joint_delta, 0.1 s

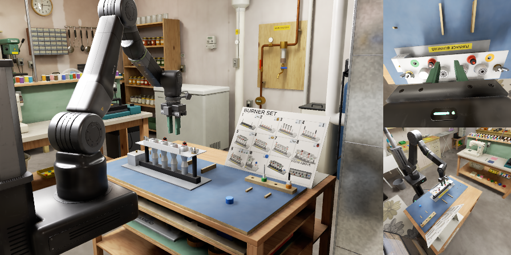R joints -22 41 82 0 56 20, 566 133 198, 0 0 -100, 3 -100 0, 32. Torso joints 479. Base. Camera -365 -853 524, 71 67 -22, 68 -73 -2

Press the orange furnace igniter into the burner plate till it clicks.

R557502492499507444500 B500500500
